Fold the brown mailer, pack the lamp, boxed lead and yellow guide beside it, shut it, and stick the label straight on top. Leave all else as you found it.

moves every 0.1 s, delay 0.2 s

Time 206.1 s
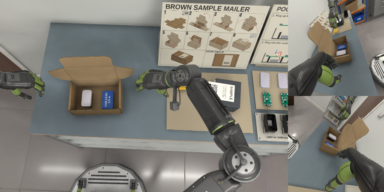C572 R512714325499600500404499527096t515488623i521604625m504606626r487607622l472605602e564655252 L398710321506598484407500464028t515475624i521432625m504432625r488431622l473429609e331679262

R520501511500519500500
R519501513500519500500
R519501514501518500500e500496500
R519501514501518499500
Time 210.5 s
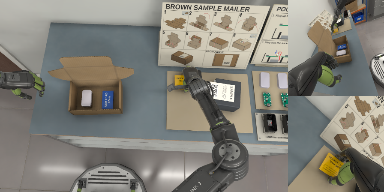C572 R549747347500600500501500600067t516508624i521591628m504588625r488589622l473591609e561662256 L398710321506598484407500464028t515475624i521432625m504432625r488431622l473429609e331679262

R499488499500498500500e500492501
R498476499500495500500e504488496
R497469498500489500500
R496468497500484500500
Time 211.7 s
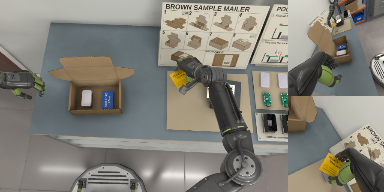C572 R542722343500600500448500585066t516508624i521591628m504588625r488589622l473590609e566658250 L398710322506598484407500464028t515475624i521432625m504432625r488431622l473429609e331679262

R477497482500482500500e500498499
R476499481500482500500
R476500481499481500500
R476498482499481500500
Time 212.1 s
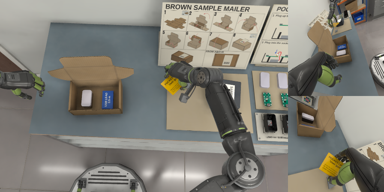C572 R533720336500600501426500567066t516508624i521591628m504588625r488589622l473590609e566658249 L398711321506598484407500464028t515475624i521432625m504432625r488431622l473429609e331679262

R476499482500481500500
R476499482500482500500
R475499484499482500500
R473499487500482500500
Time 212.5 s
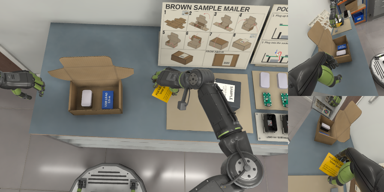C572 R522720328501600501409500542066t516508624i521591628m504588625r488589622l473590609e566659249 L398710321506598484407500464028t515475624i521432625m504432625r488431622l473429609e331679262

R466499489500484500500e491499514
R458499492499488500500e487497518
R451499498500491500500e482498523
R448499502500493500500e477500527
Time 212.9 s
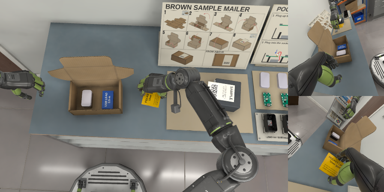C572 R508720323501600500402500518066t516508624i521591628m504588625r488589622l473590609e564660253 L398710321506598484407500464028t515475624i521432625m504432625r488431622l473429609e331679262

R447499505500494501500e473500528
R446499505500494501500e470500529
R447499505500494500500e467500528
R448502505501494500500e465502527
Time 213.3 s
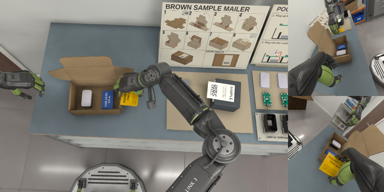C572 R485720324500600500400500507066t516508624i521591628m504588625r488589622l473590609e554659264 L398711322506598484407500464028t515475624i521432625m504432625r488431622l473429609e331679262

R455509503501495500500
R464514501500497500500
R481510500
R495503499501499501500t498512499
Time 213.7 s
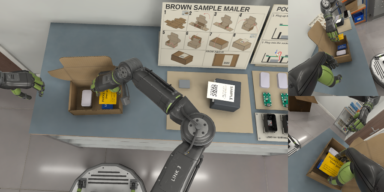C572 R464723326501600500400501499066t516508624i521591628m504588625r488589622l473590609e540660275 L398710322507598484407500464028t515475624i521432625m504432625r488431622l473429609e331679262

hold
hold
hold
hold
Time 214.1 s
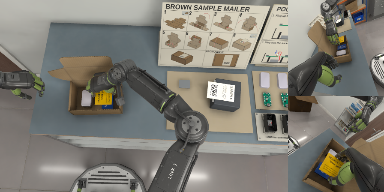C572 R461725326500600500400500497066t515508624i521591628m504588625r488589622l473590609e536662277 L398710321506598484407500464028t515475624i521432625m504432625r488431622l473429609e331679262

R501499500
R502499500
hold
hold
hold
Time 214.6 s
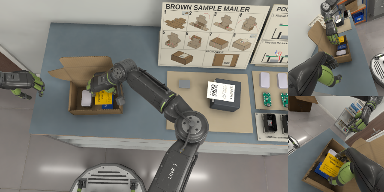C572 R461725327500600500400500497066t515508624i521591628m504588625r488589622l473590609e536662277 L398710321507598484407500464028t515475624i521432625m504432625r488431622l473429609e331679262

R501516499t500512500i500503499r500498500
R501533500
R501539500500499501500e492522502
R501535500e491521502
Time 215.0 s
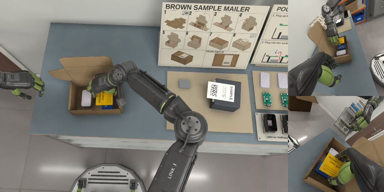C572 R461731327500600500400500497067t515508624i521591628m504588625r488589622l473590609e536664277 L398710321507598484407500464028t515475624i521432625m504432625r488431622l473429609e331679262

R500528500500499501500e492516501
R501519499e494511501
R501509499e497507500
R500501499
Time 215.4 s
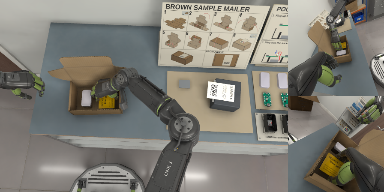C572 R461745327499600500400499496067t515508625i521591628m504588625r488589622l473590609e533672278 L398711322506598484407500464028t515475624i521432625m504432625r488431622l473429609e331679262

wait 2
Rt500509500i500504499m500493500
Rt500503500i500501500m500498500r500499500
R501498499t500501500i500500501m500499500r500499500
R501489499t500501500m500499500r500499500
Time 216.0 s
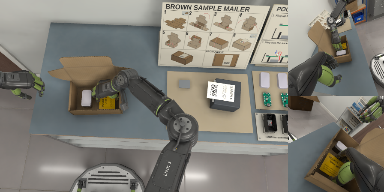C572 R461746327499600500400499496067t515508625i521592628m504588625r488589622l473590609e532674278 L398710321507598484407500464028t515475624i521432625m504432625r488431622l473429609e331679262

R500478499i500499500m500499500r500499500
R500468499i500498501r500499500
R501463499i500495501r500499500
R501460499i500495500r500499500e505478499
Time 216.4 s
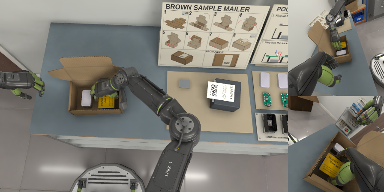C572 R461740327499600500400499496068t515507625i521591628m504589625r488589622l473590609e533672278 L398710322507598484407500464028t515475624i521432625m504432625r488431622l473429609e331679262

R500462498t500503500i500494500r500501500e503479500
R500477499i500495499r500501500e501488500
Rt500504500i500495500
R501498499t500505500i500495500
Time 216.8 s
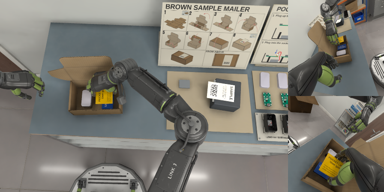C572 R461725327499600500400499496067t515506625i521587628m504589625r488589622l473590609e536662277 L398711321506598484407500464028t515475624i521432625m504432625r488431622l473429609e331678262

Rt500506500i500494500
hold
R501506499t500507500i500493500
R501522499i499493500
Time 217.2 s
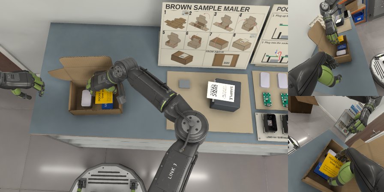C572 R461724327499600500400499496067t515506624i521587628m504588625r488589622l473590609e536662277 L398710322507598484407500464028t515475624i521432625m504432625r488431622l473429609e331679262

R501535499t500508500
R501539500i499492500
R500536500t501509500e492518501
R500528498i500491501
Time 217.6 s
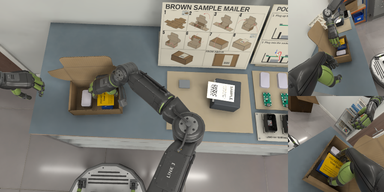C572 R461735327499600499400499496067t514506624i521586627m504588625r488589622l473590609e535667278 L398710321507598484407500464028t515475624i521432625m504432625r488431622l473429609e331679262

R501518498t501510500
R501508499t501510500i500490501
Rt501511500
Ri499489500
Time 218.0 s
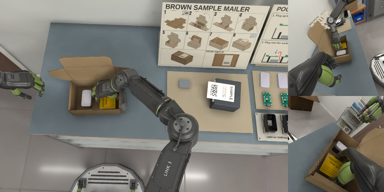C572 R461747327499600500400499496066t515506624i521586628m504588625r488589622l473590609e533674278 L398710321507598484407500464028t515475624i521432625m504432625r488431622l473429609e331679262

Rt501512500
Rt498494500i500505499m500502500r500502500
Rt498493500i501507499
Rt498492499
Rt499494499i500501500r500501500
Rt500497499
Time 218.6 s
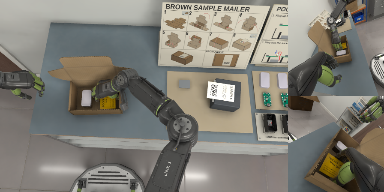C572 R461747327499600500400499496072t513502625i521590628m504590625r488590622l473590609e532674278 L398710321507598484407500464028t515475624i521432625m504432625r488431622l473429609e331679262

Rt500501500i500497501
Rt501504500
Rt502507500
Rt501504500i500503499
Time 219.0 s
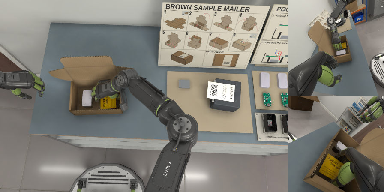C572 R461747327499600500400499496077t513499624i521591628m504590625r487591622l473590609e532674278 L398710321507598484407500464028t515475624i521432625m504432625r488431622l473429609e331679262

Rt500500501i500503499
Rt499498500
Ri500503499
Ri500503499
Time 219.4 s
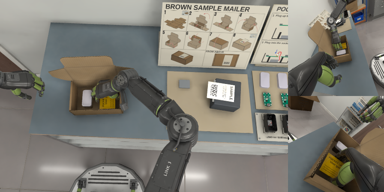C572 R461747327499600500400499496072t514504624i521592627m504590625r487591622l473590609e532674278 L398710321507598484407500464028t515475624i521432625m504432625r488431622l473429609e331679262

R500495499
R500485499i500503499
R501474499
R501466499i500501499
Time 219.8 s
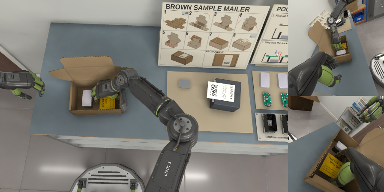C572 R461746327499600500400499496075t513502624i521595626m504590625r487591622l473590609e532674278 L398710321507598484407500464028t515475624i521432625m504432625r488431622l473429609e331679262

R500462498e505479500
R500461499i500499500e503477501
R500467499i500497500
R501482499
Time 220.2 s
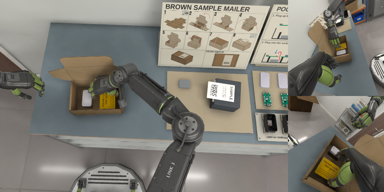C572 R461733327499600500400499496076t513502624i521596625m504590625r487591622l473590609e535667278 L398710321507598484407500464028t515475624i521432625m504432625r488431622l473429609e331679262

R501494499
Ri500498500
hold
R501498499 L501497499
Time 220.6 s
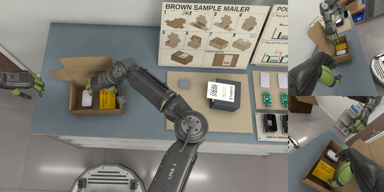C572 R461724327499600500400499496074t513502624i521593625m504590625r487591622l473590609e536662277 L398710321507598484407500464028t515475624i521432625m504432625r488431622l473429609e331679262

R501492499e499494500 L501491499e501493501
R501483499e499485500 L501483499e501484501
R500478499e499480500 L500478499e501479501
R500479498e499480500 L500480498e501480500
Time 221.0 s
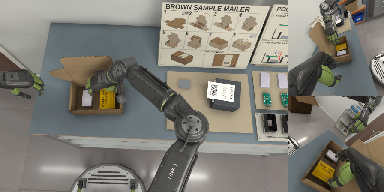C572 R461722327499600500400499496074t513502624i521592625m504590625r487591622l473590609e536661277 L398708322507598484407500464028t515475624i521432625m504432625r488431622l473429609e331678262

R501484498e499485501 L501484498e501484501
R501492499e498492501 L501491499
Re499500501 Le501499501
hold
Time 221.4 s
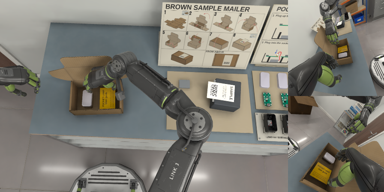C572 R461714327499600500400499496074t513502624i521592625m504590625r487591622l473590609e536652277 L398700321507598484407500464028t515475624i521432625m504432625r488431622l473429609e331669262

hold
hold
R507492498497509503500t502506500i500495500m500495500r500495500l500493501 L500496507497490496500t500502500i500498500m500498500r500498500l499498500
R513485497493518507500t502513500i500488500m500488500r500488500l500486501 L498492515494481493500
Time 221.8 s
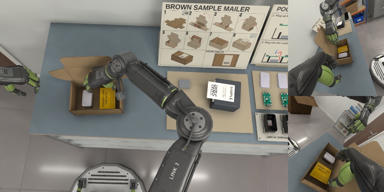C572 R461714327499600500400499496074t513502624i521592625m504590625r487591622l473590609e536652277 L398700322507598484407500464028t515475624i521432625m504432625r488431622l473429609e331669262

R519484496492521508500t502513500i500488500m500488500r500488500 L498490519493478491500r500499500l500499500
R524486495492521508500t501512500i500488500m500488500r500488500l499490500e527495483 L499490519493477491500
R529487495491521508500t500510500i500488500r500490500l499497500 L499491519493477491500
R532488495491521507500t500508500i500495500m500495500r500495500l500497500 L500492519493478491500
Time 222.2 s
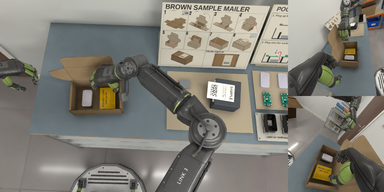C572 R466709326489599492403491522050t515515624i521580625m504579625r488579622l473577610e544651273 L398697328522595479420505440032t515476624i521430625m504430625r488429622l473427609e330669262

R532490496492521507500t500502500i500495500m500496500r500496500 L501495518493478491500
R529490498492521508500t500499500i500499500m500499500 L502496516494478491500
R526490501491521508500t500502500i500496500m500499500 L502497514494478490500
R524489503491521507500t500502500i500499500m500499500e513494483 L503499513493478490500
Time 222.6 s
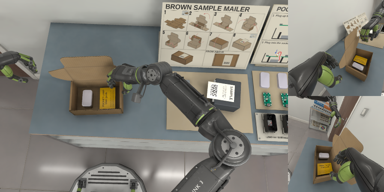C572 R479704324473595485417485554034t515522624i521571626m504571625r488571622l473573610e556649262 L399694337542588479446506416032t515477624i521430625m504430625r488430622l473428609e330670262

R521489506491521507500t500504499i500497499m500498499e510491486 L505502513493477491500
R519488510492521507500t500501500i500501500m500499500 L506503511494479492500
R517488514492521507500 L504503506496487495500
R514486517492521507500
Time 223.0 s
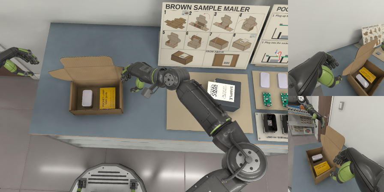C572 R489699327458589484441486579029t515525624i521568625m504570625r488570622l473573610e563647253 L401695344560579488478502402032t515477624i521430625m504430625r488430622l473428609e330671260

R509490517492521507500
R504494518492521507500
R498498519492521507500
R494501517493519507500e489486513
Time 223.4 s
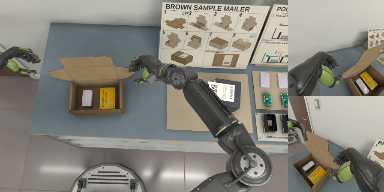C572 R494695335444582489471493595031t515524624i521570625m504570625r488570622l473573610e565644251 L402695345563577491486500401032t515477624i521430625m504430625r488430622l473428609e330672260

R495501510496512504500
hold
R500499499500501500500
hold
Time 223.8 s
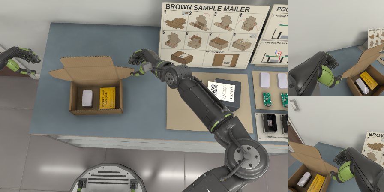C572 R492695342436576496493500600031t515524624i521570625m504570625r488570622l473573610e562639254 L402695345563577491486500401032t515477624i521430625m504430625r488430622l473428609e330672260

hold
hold
R499499498
R498499498
hold
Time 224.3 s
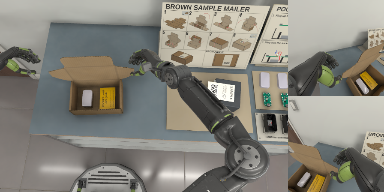C572 R492695342436576496494500600031t515524624i521570625m504570625r488570622l473573610e561639255 L402695345563577491486500401032t515477624i521430625m504430625r488430622l473428609e330672260

hold
hold
B501496503
B504485510
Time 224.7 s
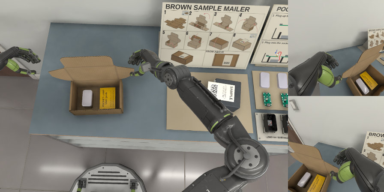C572 R492695341436576496494500600031t515524624i521570625m504570625r488570622l473573610e561639255 L402695345563577491486500401032t515477624i521430625m504430625r488430622l473428609e330672260

B507473518
B509467521
B508471517
B504484509
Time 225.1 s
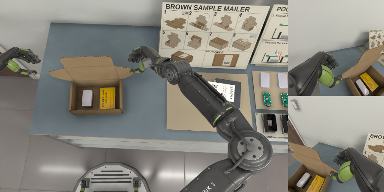C572 R493695345436577494490500599031t515524624i521570625m504570625r488570622l473573610e566639260 L403695345564577493490500401032t515477624i521430625m504430625r488430622l473428609e334672258

L494499497500500499500
hold
hold
hold
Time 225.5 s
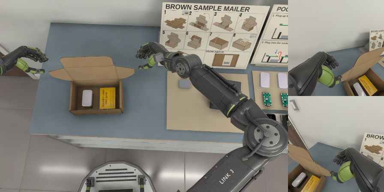C572 R498695348436576492488500599031t515524624i521570625m504570625r488570622l473573610e572638265 L408695346563577494492500400032t515477624i521430625m504430625r488430622l473428609e340672256

hold
hold
hold
hold
